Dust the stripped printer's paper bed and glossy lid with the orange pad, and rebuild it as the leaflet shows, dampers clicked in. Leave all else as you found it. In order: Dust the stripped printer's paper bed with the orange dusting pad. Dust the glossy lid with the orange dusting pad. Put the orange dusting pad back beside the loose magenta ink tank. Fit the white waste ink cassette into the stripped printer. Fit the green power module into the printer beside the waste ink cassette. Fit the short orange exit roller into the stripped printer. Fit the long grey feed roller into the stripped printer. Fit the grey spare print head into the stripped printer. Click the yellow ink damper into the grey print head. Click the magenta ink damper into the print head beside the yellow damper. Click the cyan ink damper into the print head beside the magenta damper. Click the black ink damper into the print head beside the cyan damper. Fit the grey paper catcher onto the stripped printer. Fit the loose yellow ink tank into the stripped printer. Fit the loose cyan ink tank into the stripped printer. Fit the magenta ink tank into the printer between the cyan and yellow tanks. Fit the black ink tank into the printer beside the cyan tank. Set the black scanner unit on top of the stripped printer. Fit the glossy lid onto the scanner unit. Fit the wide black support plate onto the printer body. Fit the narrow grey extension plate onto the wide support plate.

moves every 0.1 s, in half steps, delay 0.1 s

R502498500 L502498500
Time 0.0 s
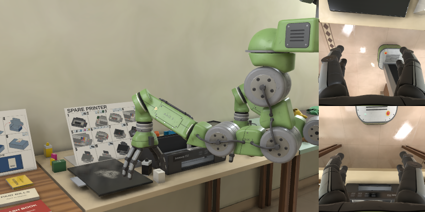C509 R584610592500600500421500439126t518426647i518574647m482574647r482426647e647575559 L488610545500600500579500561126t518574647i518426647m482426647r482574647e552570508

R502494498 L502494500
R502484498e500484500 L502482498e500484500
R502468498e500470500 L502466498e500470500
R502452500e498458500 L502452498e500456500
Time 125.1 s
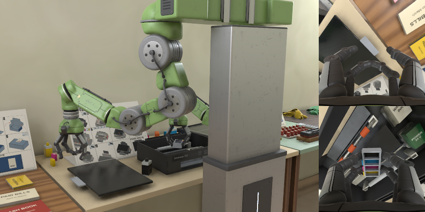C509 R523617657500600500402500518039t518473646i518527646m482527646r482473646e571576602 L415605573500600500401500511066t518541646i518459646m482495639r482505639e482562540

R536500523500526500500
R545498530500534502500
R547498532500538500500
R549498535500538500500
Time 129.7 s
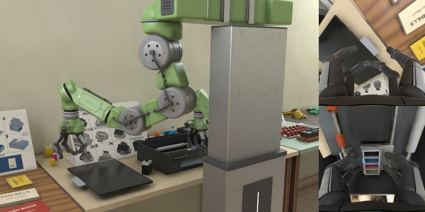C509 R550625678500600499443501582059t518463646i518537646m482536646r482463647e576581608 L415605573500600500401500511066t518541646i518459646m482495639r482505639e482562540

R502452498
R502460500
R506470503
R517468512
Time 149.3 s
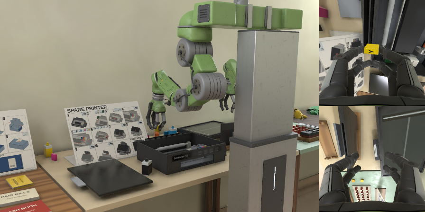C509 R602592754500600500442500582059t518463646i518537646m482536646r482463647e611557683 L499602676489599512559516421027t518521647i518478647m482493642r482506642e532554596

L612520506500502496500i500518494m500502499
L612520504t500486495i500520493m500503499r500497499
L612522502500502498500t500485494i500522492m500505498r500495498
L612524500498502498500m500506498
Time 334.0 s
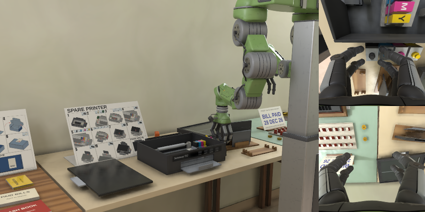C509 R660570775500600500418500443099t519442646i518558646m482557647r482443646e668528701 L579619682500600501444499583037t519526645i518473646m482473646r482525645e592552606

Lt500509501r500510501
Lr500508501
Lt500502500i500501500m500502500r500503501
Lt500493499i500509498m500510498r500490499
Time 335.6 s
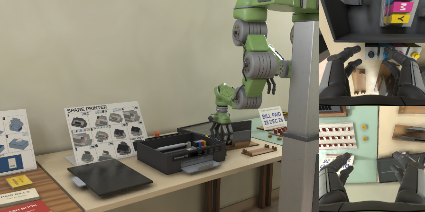C509 R660570775500600500418500443099t519442646i518558646m482557647r482443646e668528701 L579619683500600501444499583054t518536647i518466647m482466647r482537647e592552606

Lm500501500r500504500
Lt500493499i500509499m500509499r500492499
Lt500485497i500518496m500518496r500482497
L500502496t500481495i500524493m500523493r500474494
L502492496t500501501i500494501m500493501r500502501
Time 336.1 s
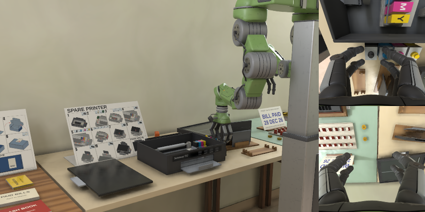C509 R660570775500600500418500443099t519442646i518558646m482557647r482443646e668528701 L579619682500600501444499583026t518524644i518482643m482482643r482521644e592552606

L500476496t500510503i500484504m500484504r500513503
L500460498i500482504m500483504
L500470498i500492501r500507501
Lm500497500
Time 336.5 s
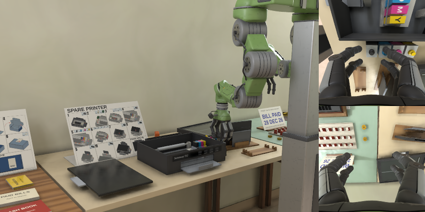C509 R660570775500600500418500443099t519442646i518558646m482557647r482443646e668528701 L579614682500600501444499583050t518533647i518467647m482467647r482533647e592551606

hold
hold
L500510498
L500512498
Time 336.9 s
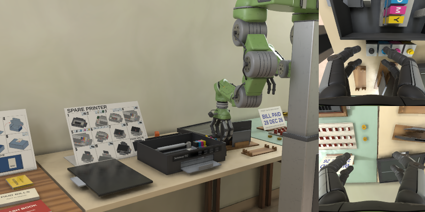C509 R660570775500600500418500443099t519442646i518558646m482557647r482443646e668528701 L579614682500600501444499583051t518533647i518466647m482466647r482534647e592551606

L500480498
L500438500
L500420498
L500428496
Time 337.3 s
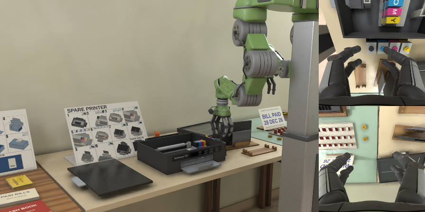C509 R660570775500600500418500443099t519442646i518558646m482557647r482443646e668528701 L579607683500600501444499583051t518534647i518466647m482466647r482534647e592549606

L500448498
L498468498
L498482498
L500490498
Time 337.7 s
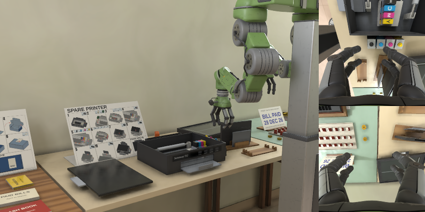C509 R660570775500600500418500443099t519442646i518558646m482557647r482443646e668528701 L579598682500600501444499583051t518534647i518466647m482466647r482534647e592545606

hold
L500498498
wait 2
B501500501
B507501510
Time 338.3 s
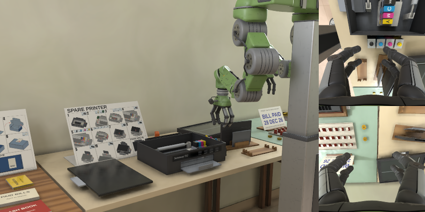C509 R660570775500600500418500443099t519442646i518558646m482557647r482443646e668528701 L579597682500600501444499583051t518534647i518466647m482466647r482534647e592545607

B518504526
B530507545
B540510559
B545511566
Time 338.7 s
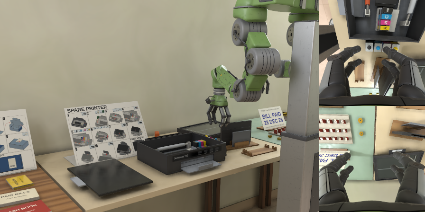C509 R642569781499600500423499436099t519442646i518558646m482557647r482443646e651528711 L569596681499600501437499578051t518534647i518466647m482466647r482534647e586545608

B546511567
B541510560
B533508548
B520505530
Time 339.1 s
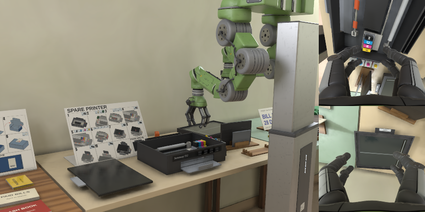C509 R600570791500600499435500424099t519442646i518558646m482557647r482443646e628528720 L545598681500600500425500566051t518534647i518466647m482466647r482534647e577545609

B507502513
hold
L508496499500500500500
hold
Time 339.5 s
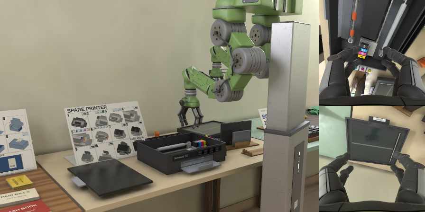C509 R588569790500600500439500421099t519442646i518558646m482557647r482443646e619528722 L539597677500600501422499562051t518534647i518466647m482466647r482534647e575545608

hold
hold
hold
hold
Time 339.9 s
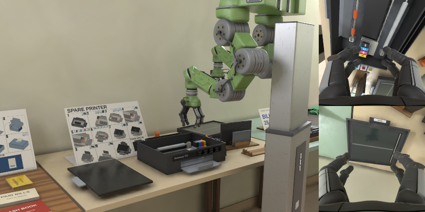C509 R588570791500600500439500421099t519442646i518558646m482557647r482443646e619528723 L539597678500600501422500562051t518534647i518466647m482466647r482534647e574545610

hold
L507498495
L502498498
R500506500e498506502 L498506500e498508504
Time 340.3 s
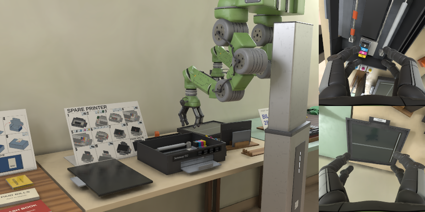C509 R588570790500600500439500421099t519442646i518558646m482557647r482443646e619528722 L539597678500600501422500562051t518534647i518466647m482466647r482534647e574545609

R498522500e498522502 L498522500e500522502
R498538498e500538500 L500540498e500538500
R500546496e500546500 L500546498e500546500
R502544496e500548500 L500546498e500548500
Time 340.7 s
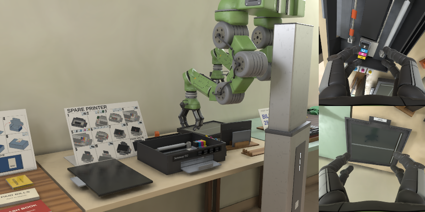C509 R588574791500600500439500421099t519442646i518558646m482557647r482443646e619532723 L539601678500600501422500562051t518534647i518466647m482466647r482534647e574549610

R502536496e500542502 L502538496e500542500
R500520498 L502522496e500526500
R500506498
hold
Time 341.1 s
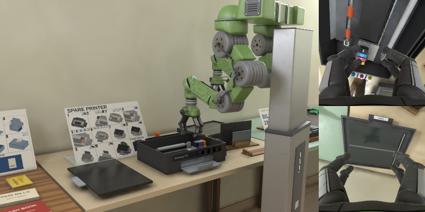C509 R588582790500600500439500421099t519442646i518558646m482557647r482443646e619540723 L539609678500600501422500562051t518534647i518466647m482466647r482534647e574557609

hold
hold
R502500498 L500498500
R504504502500496500500t500494500i500506500m500506500r500494500 L500492502500496500500t500506500i500494500m500495500r500505500
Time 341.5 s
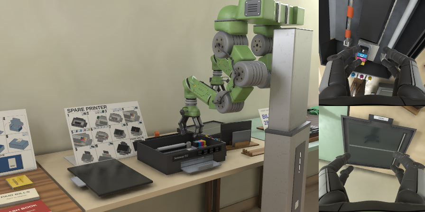C509 R588582790500600500439500421099t519442646i518558646m482557647r482443646e619540723 L539609678500600501422500562051t518534647i518466647m482466647r482534647e574557610

R509508507500490500500t500489500i500511500m500512500r500488500 L501484506500490500500t500511500i500489500m500489500r500511500
R517516516500478502500t500488501i500515500m500515500r500485500 L503484516500480498500t500516500i500484500m500484500r500516500
R524524522498470504500t500491500m500511500 L502486526502470498500t500517500i500483500m500482500r500518500
R529530531498464504500t500494500 L501490532502462498500t500517500i500482500m500482500r500518500
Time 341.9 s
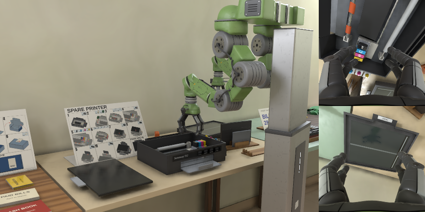C509 R591585793499600499450498413126t519429647i518573646m482573647r482427646e620541725 L539606681501600501414500551083t518550647i518451647m482451647r482549647e573555612

R531532533500462504500m500501500 L501492534500460498500t500517499i500482499m500482499r500518499
R533534533500462504500 L501496534500458498500t500517499i500482499m500482499r500518499
R533532531500462504500 L501498534502458498500t500509500i500487499m500487499r500513499
R531532531500462504500 L501500532502460498500t501508500m500493500r500507500
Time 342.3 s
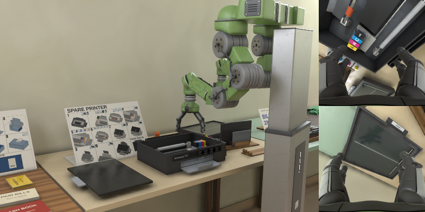C509 R598592801496600496475496403126t519426647i518574646m482574647r482426646e622542730 L539606689502600502403502524126t518571647i518428646m482428646r482572646e570553618

R531532529500462504500 L501498532500460498500t501503500
R531532531502462504500 L501498534500460498500
R531532531502462504500 L501498534502460498500
R531532531502462504500 L501500532502460498500
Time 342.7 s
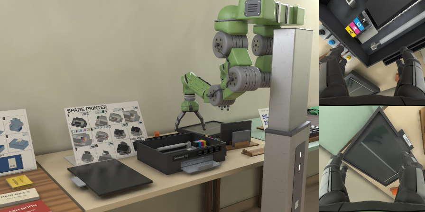C509 R603599807495600495499495400126t519426647i518574647m482574647r482426646e623542734 L539606695503600502400503500126t519574647i518426646m482426647r482574647e568552622

R529530531501462506500 L501498532500460498500
R529530531501462506500 L501498534500460496500
R531530531502464504500 L501498534500460496500
R531532531502464504500 L501500532500460496500
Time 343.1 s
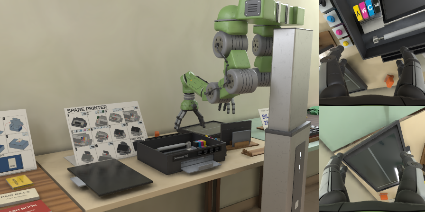C509 R610606814492599492530495405126t519426647i518574647m482574647r482426646e626541742 L540605704504600503405505468126t519574647i518426646m482426647r482574647e566549630

R531532531501462506500 L501498532500460498500
R531530529501462506500 L501498532500460498500
R531530529503464506500 L501498532502460498500
R526526526503468506500 L501498532500460496500
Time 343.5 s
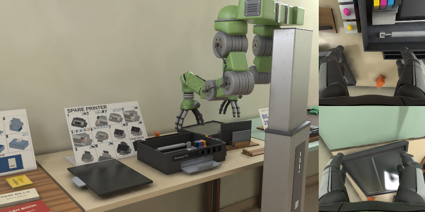C509 R615612820491599490551497414126t519426647i518574647m482574647r482426646e628540748 L540605710505600504417506445126t519574647i518426646m482426647r482574647e564548634

R522522520504474504500 L501498532500460496500
R515514513502482502500 L501498532500460496500
R509508507502488502500 L501500532500460498500
R506502505 L501498532500462496500
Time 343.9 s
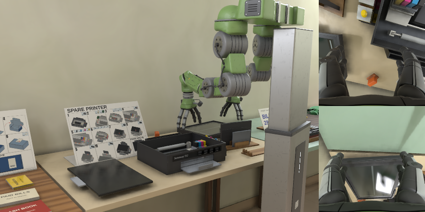C509 R619617825489599490566499425126t519426647i518574647m482574647r482426646e630538755 L540606718506600505439508421126t519574647i518426646m482426647r482574647e562545642

R504500500502496500500 L501498532500462496500
R502498498 L499498532500460496500
L501498532498460496500
L501498532498460496500
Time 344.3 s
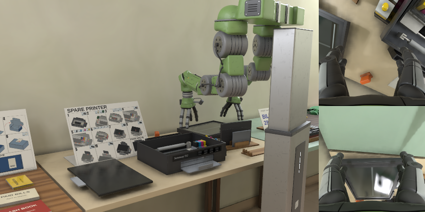C509 R620618825489599490567500426126t519426647i518574647m482574647r482426646e630538756 L540606724507600506460509409126t519574647i518426646m482426647r482574647e561543646

L501498532500460496500
Re502520502 L501498532500460498500
Re502520502 L501498532498462496500
Re500514502 L501498532498462496500
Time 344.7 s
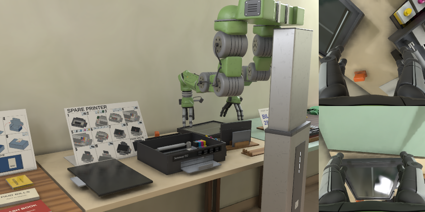C509 R620618825489599490567500426126t519426647i518574647m482574647r482426646e630539755 L540606733508599507491508401126t519574647i518426646m482426647r482574647e559540655

L501498532500460496500
L501498532500460496500
L501496532498462496500
L501498532498462496500
